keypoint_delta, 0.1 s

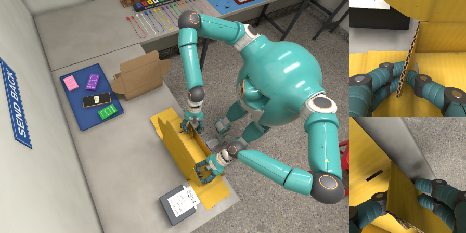R 130 917 418, 1 95 -31, 100 -1 0, 19, tips 0 -18 142, 12 17 144, -12 20 145. L 152 930 195, -57 76 -31, -48 -1 88, 0, tips 0 4 143, 12 -7 146, -12 -11 147. Base. Camera 956, 4 88 48, 100 -5 0

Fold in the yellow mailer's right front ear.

R513501489499501505489499494t500500499i500500499m500501500 L500518495504504506509504498t500479488i500519491m500522490 B500500500
